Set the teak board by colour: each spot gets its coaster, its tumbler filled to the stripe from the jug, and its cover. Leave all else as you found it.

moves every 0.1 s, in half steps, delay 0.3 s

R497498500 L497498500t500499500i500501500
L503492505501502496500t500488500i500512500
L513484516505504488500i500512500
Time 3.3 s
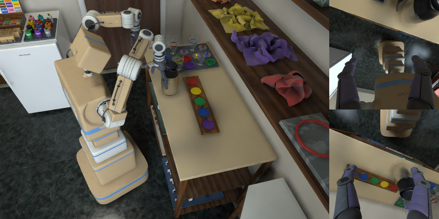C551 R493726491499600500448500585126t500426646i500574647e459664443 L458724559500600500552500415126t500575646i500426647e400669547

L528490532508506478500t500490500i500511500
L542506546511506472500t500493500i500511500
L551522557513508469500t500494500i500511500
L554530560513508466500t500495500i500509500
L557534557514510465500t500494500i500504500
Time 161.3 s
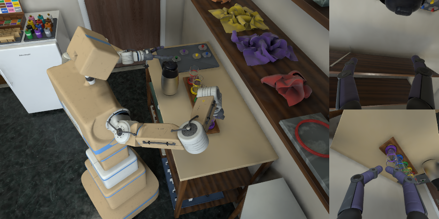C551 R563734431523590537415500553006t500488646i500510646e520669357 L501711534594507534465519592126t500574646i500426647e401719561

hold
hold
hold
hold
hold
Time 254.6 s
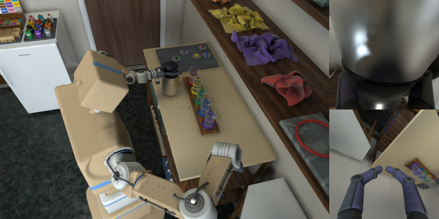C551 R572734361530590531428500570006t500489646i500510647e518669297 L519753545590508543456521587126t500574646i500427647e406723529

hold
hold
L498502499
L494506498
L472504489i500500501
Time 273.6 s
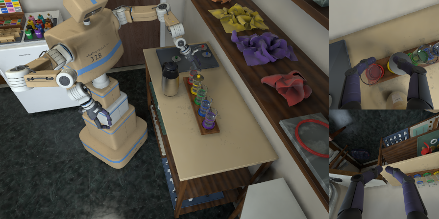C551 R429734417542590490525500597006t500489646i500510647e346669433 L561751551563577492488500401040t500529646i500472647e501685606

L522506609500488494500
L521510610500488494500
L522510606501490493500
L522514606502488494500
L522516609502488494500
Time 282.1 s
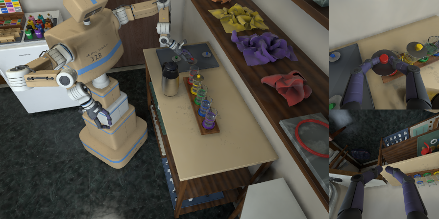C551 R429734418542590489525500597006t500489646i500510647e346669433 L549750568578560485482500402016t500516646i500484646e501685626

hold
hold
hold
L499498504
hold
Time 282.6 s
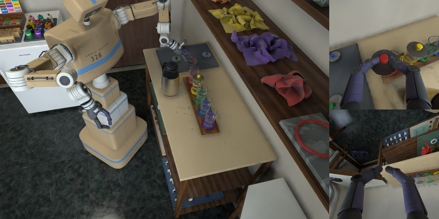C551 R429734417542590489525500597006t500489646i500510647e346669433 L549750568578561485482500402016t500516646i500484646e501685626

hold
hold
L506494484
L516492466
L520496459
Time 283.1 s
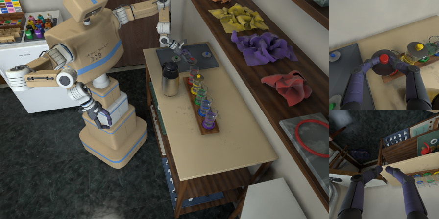C551 R429734418542590489525500597006t500489646i500510647e346669433 L549751569578561485482500402016t500516646i500484646e501685627

L518502463501500498500
L508502478
L501498493
hold
hold
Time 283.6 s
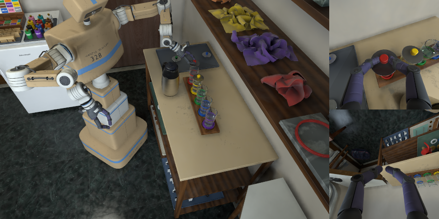C551 R429734417542590489525500597006t500489646i500510647e346669433 L553751561578561486482500402016t500516646i500484646e501685620

hold
hold
L497512503499500502500
L497526503
L497532503
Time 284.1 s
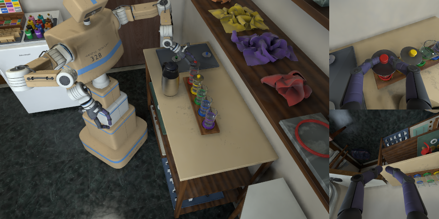C551 R429734418542590489525500597006t500489646i500510647e346669433 L553751560579560486482501402016t500516646i500484646e502685619

L499532502500502500500
L499528502
L499520504
L497508503
hold
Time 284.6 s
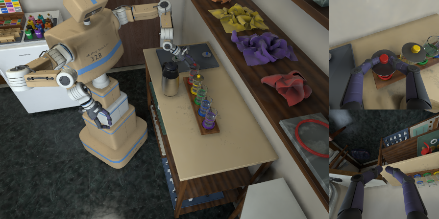C551 R429734417542590490525500597006t500489646i500510647e346669433 L553757560578561485482500402016t500516646i500484646e502689619

L496498502
hold
hold
hold
Lt500490496i500515494
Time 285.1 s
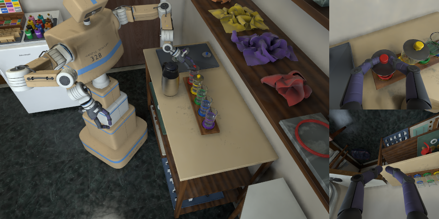C551 R429734417542590489525500597006t500489646i500510647e346669433 L553760560578561485481500402016t500516646i500484646e502691619

Lt500497499i500505499
Lt500501500i500499500
Lt500503500i500497500
Lt500505500i500495500
Lt500512500i500489500
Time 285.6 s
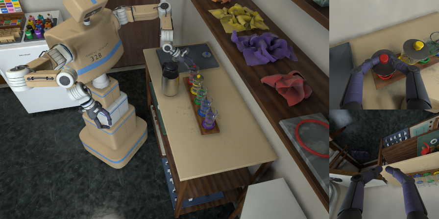C551 R429734417542590490525500597006t500489646i500510647e346669433 L553760560578561485481500402016t500516646i500483646e502691619

Lt500509500i500491500
hold
Li500498500
hold
L500494503
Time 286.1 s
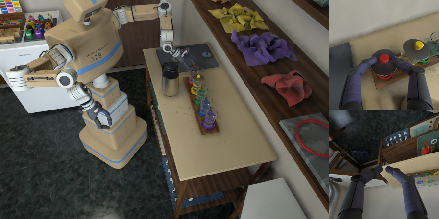C551 R429734417542590489525500597006t500489646i500510647e346669433 L553760560578561485481500402037t500528646i500474647e502691619

L502472507500498500500
L507450519
L521448549500494500500
L536460581500492500500
L546480600500492500500
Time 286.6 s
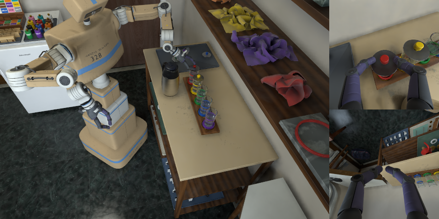C551 R429734417542590490525500597006t500489646i500510647e346669433 L553758561578561485482500402040t500529646i500472647e502690620

L549494605500492500500
L549506605500492500500e478514581
L548512607500490500500e474514573
L546518603500492500500
L545522602498492499500
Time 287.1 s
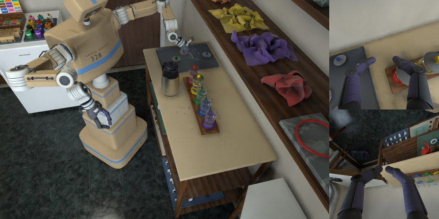C551 R429734418542590490525500597006t500489646i500510647e346669433 L562751580578561490487500401040t500529646i500472647e499688638

L545528602500492497500
L545532602501492498500
L544538599500492500500
L543540595498492499500
L541548593500492497500
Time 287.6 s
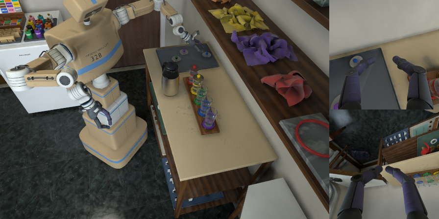C551 R429734418542590489525500597006t500489646i500510647e346669433 L575756607579561496495500400040t500529646i500472647e491693655

L539554589501492498500
L534562580500492500500
L531564569500492500500
L522558551500494500500
L512546532498496499500
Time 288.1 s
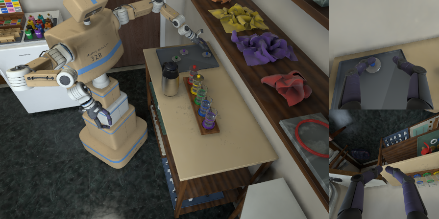C551 R429734418542590489525500597006t500489646i500510647e346669433 L587769632579561502503500400040t500529646i500472647e489699659

L504526514
L499508504500498500500
hold
L497496497
hold
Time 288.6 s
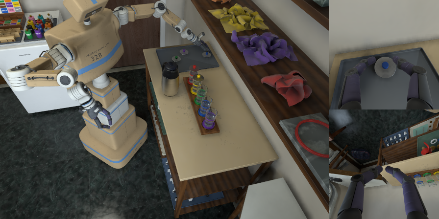C551 R429734418542590489525500597006t500489646i500510647e346669433 L592782645579561506507500400040t500529646i500472647e492706653

hold
hold
hold
hold
L496494499
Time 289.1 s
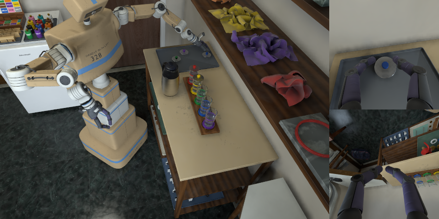C551 R429734418542590489525500597006t500489646i500510647e346669433 L592783644579561506508500400040t500529646i500472647e492706653

hold
hold
hold
L498512499
L500528497
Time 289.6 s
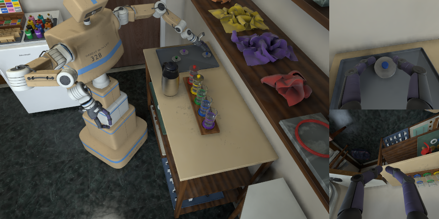C551 R429734418542590489525500597006t500489646i500510647e346669433 L592782644579561506508500400040t500529646i500472647e492706653

L498540499500500497500
L497542497
L497536500
L497528500
L497514500
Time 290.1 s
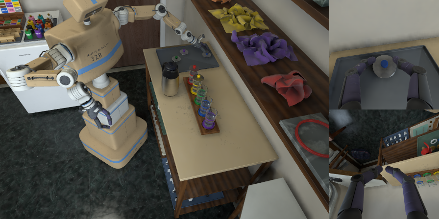C551 R429734418542590489525500597006t500489646i500510647e346669433 L592788644579561506508500400040t500529646i500472647e493709650

hold
hold
Lt500495500i500505500
hold
Lt500495500i500505500
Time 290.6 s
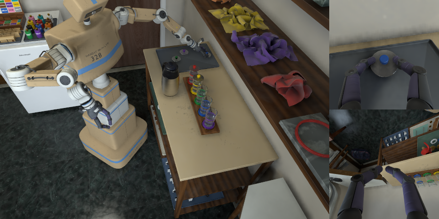C551 R429734418542590489525500597006t500489646i500510647e346669433 L592795644579560506508500400040t500529646i500472647e494715646

Lt500495500i500505500
Lt500495500i500505500
Lt500495500i500505500
Lt500495500i500505500
Lt500495500i500505500
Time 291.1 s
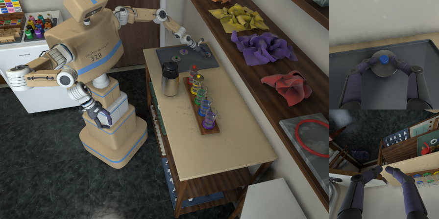C551 R429734418542590489525500597006t500489646i500510647e346669433 L592795644579560506508500400028t500522646i500478647e494714646

Lt500499499i500502499
Lt500495498i500509497
Lt500490496i500516493
Lt500487495i500520492
L496492499
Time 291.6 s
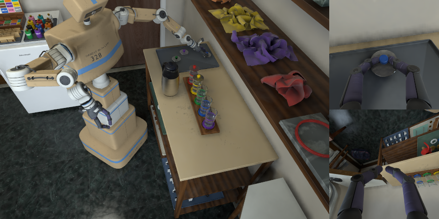C551 R429734418542590489525500597006t500489646i500510647e346669433 L592794644580560506508500400019t500517646i500482647e494714646

L495470496500502500500t500487495
L494444492500506500500
L487422475500510500500
L477410454500514500500
L469412434500516500500
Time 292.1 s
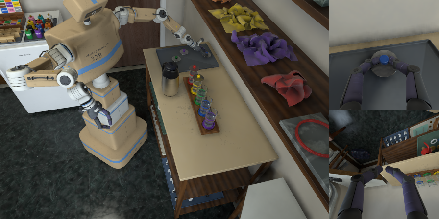C551 R429734418542590489525500597006t500489646i500510647e346669433 L592793643580560506507500400016t500516646i500484646e494713648

L464420425500516500500
L462430415500516500500
L461436411500518500500
L459440409500518500500
L458444408500516500500
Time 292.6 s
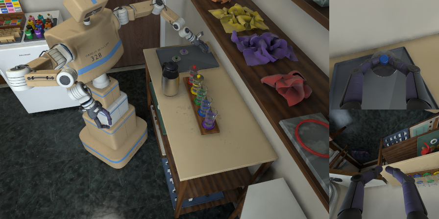C551 R429734418542590489525500597006t500489646i500510647e346669433 L587773631580560497496500400016t500516646i500484646e489701659

L457448405500516500500
L459452404499516502500
L459456404499516502500e519474466
L457458405500516500500
L457460405500516500500
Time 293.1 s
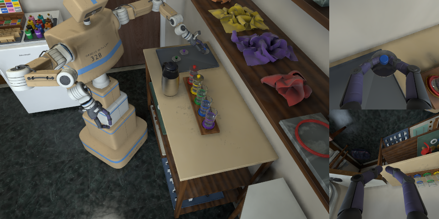C551 R429734418542590489525500597006t500489646i500510647e346669433 L577758607579560485481501402016t500516646i500484646e488697660

L456462404500518500500
L456464401500518500500
L456466401500516500500
L456468401502516501500
L456470401500516503500e519470429
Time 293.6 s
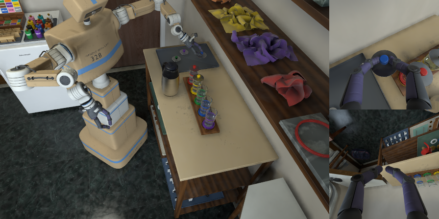C551 R429734418542590489525500597006t500489646i500510647e346669433 L566748581575560474467500406016t500516646i500484646e494691651

L456472401499516502500e516470426
L456474401500516500500
L454478400500518500500
L454480400500518500500
L454484403500516500500
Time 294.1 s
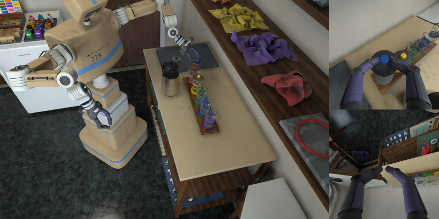C551 R429734418542590489525500597006t500489646i500510647e346669433 L556741555570561463453500411016t500516646i500484646e499684634

L454486400498516499500
L454492400497516500500
L456496401499516502500
L454504400500518500500
L456514404500518500500
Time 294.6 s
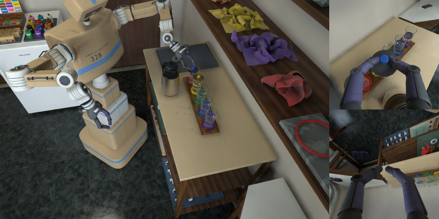C551 R429734417542590489525500597006t500489646i500510647e346669433 L544737528564561453441501419016t500516646i500484646e500680614

L461530414498516499500
L466546423498516499500
L478550452498512499500
L489544480498510499500
L497526497
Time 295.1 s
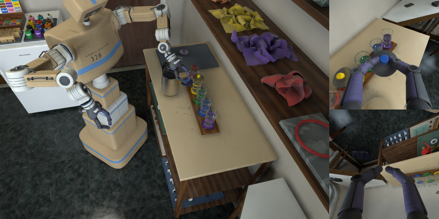C551 R429734417542590489525500597006t500489646i500510647e346669433 L533740501556561445430500429016t500516646i500484646e498683594

L497510503
hold
hold
hold
hold
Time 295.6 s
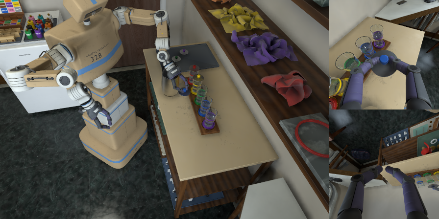C551 R429734417542590489525500597006t500489646i500510647e346669433 L530750494553560440425501434016t500516646i500484646e497689589

hold
hold
L502498507
hold
hold
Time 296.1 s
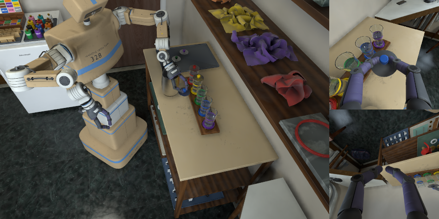C551 R429734417542590490525500597006t500489646i500510647e346669433 L530750494553560440425501434016t500516646i500484646e497689589

hold
B501498502
B505493508
B511484518
B518475528
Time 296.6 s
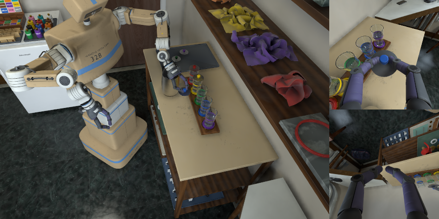C551 R429734417542590490525500597006t500489646i500510647e346669433 L530750494553560440425501434016t500516646i500484646e497689590

B525466538
B531459547
B535453553
L497496503 B539448558
B542445562
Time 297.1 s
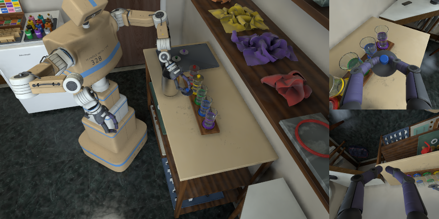C551 R440734410543590493517500599006t500489646i500510647e357669418 L536750494557560444430500429016t500516646i500484646e495689586

B543445564
B542446563
B541447561
B538451556
B534455551
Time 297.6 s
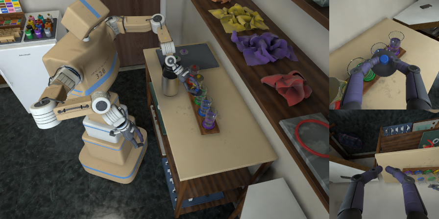C551 R475735391543590502496500600006t500489646i500510647e391669382 L550750493568560458446501416016t500516646i500484646e491689575

B529461544
B523469535
B516478525
B510486515
hold
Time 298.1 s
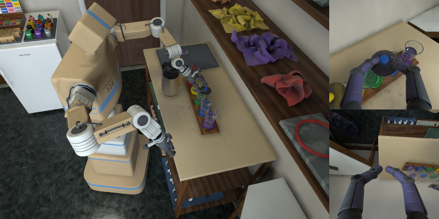C551 R510734381542590510477500597006t500489646i500510647e429669356 L564750496574560472464501407016t500516646i500484646e490689566

hold
hold
hold
hold
L496506486
